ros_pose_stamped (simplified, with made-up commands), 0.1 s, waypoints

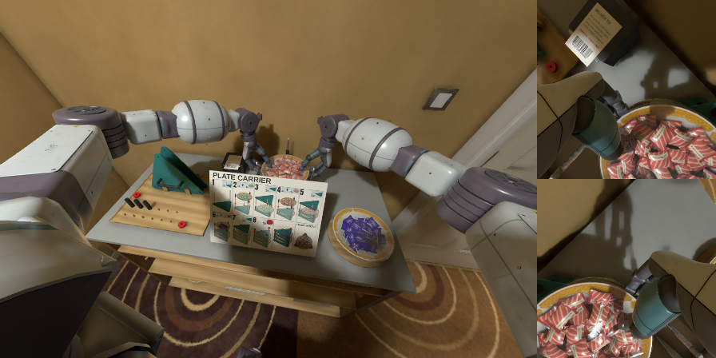R 764 104 127, -31 64 -71, 28 -65 -71, 22, tips 21 40 152, 30 83 155, 6 81 154. L 721 288 125, 3 -72 -70, 5 -69 72, 22, tips 22 -38 153, 30 -81 155, 6 -79 155. Base. Head 22 46. Camera 121 31 708, 65 26 -72, 37 -93 0
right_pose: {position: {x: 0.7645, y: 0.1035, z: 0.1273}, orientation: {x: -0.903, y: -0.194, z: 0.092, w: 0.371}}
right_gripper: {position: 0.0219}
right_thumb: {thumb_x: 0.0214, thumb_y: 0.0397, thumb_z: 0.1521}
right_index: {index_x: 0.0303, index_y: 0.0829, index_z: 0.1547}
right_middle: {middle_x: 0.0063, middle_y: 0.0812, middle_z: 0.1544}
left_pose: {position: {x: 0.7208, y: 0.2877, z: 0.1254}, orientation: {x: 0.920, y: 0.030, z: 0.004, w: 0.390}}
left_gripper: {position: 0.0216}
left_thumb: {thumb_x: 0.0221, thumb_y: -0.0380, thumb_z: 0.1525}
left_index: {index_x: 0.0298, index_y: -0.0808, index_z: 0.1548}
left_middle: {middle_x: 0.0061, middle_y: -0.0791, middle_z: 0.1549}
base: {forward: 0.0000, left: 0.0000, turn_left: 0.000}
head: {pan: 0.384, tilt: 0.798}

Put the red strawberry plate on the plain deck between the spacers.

right_pose: {position: {x: 0.7635, y: 0.1042, z: 0.1213}, orientation: {x: -0.905, y: -0.194, z: 0.090, w: 0.368}}
right_gripper: {position: 0.0079}
right_thumb: {thumb_x: 0.0231, thumb_y: 0.0470, thumb_z: 0.1502}
right_index: {index_x: 0.0299, index_y: 0.0738, index_z: 0.1525}
right_middle: {middle_x: 0.0065, middle_y: 0.0746, middle_z: 0.1518}
left_pose: {position: {x: 0.7213, y: 0.2871, z: 0.1195}, orientation: {x: 0.921, y: 0.030, z: 0.004, w: 0.387}}
left_gripper: {position: 0.0071}
left_thumb: {thumb_x: 0.0242, thumb_y: -0.0489, thumb_z: 0.1496}
left_index: {index_x: 0.0294, index_y: -0.0711, index_z: 0.1521}
left_middle: {middle_x: 0.0064, middle_y: -0.0714, middle_z: 0.1519}
base: {forward: 0.0003, left: -0.0005, turn_left: 0.000}
head: {pan: 0.377, tilt: 0.799}
